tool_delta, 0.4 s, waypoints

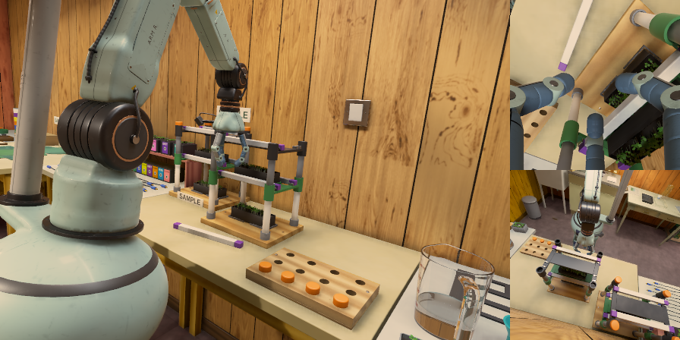R -74 164 946, 0 100 0, 53 0 85, 45, tips 0 -30 147, 26 15 147, -27 16 147. Base. Camera 401, 1 19 98, 100 -8 0

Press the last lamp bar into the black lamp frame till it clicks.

R517461658499500493501t500500500i501500500m500500500 B500500500
